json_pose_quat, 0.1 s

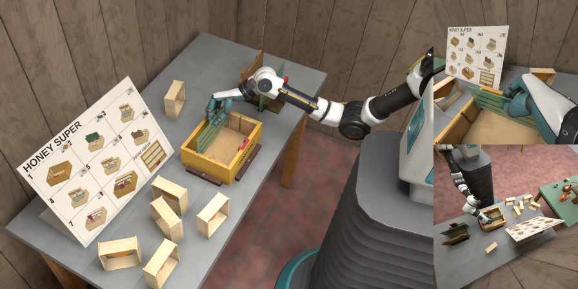R 609 -185 136, 18 63 -76, 98 -15 12, 0, tips 15 40 124, 20 54 125, 5 53 124, -12 51 122, -27 50 109. Base. Camera 310 752 1163, 19 -62 -76, -96 -30 0
{"arm": {"position": [0.609, -0.185, 0.136], "rotation": [0.185, -0.696, -0.627, -0.297], "gripper": 0.000, "thumb": [0.015, 0.040, 0.124], "index": [0.020, 0.054, 0.125], "middle": [0.005, 0.053, 0.124], "ring": [-0.012, 0.051, 0.122], "little": [-0.027, 0.050, 0.109]}, "base": [0.000, 0.000, 0.000]}

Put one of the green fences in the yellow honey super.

{"arm": {"position": [0.610, -0.185, 0.111], "thumb": [0.015, 0.058, 0.116], "index": [0.020, 0.041, 0.120], "middle": [0.005, 0.051, 0.123], "ring": [-0.012, 0.050, 0.121], "little": [-0.027, 0.049, 0.108]}}
